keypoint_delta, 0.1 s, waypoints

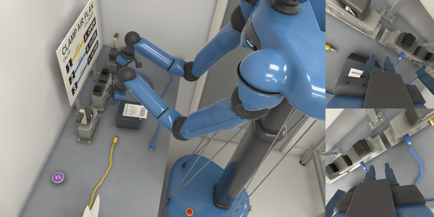R -142 997 1064, -30 95 0, 48 15 86, 30. L -155 997 871, -33 92 20, -16 -26 95, 30. Base. Camera 1109, 6 77 64, 100 -8 0

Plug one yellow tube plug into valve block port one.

R496499348498502521530506491 L528497363478501474514504489 B499500499
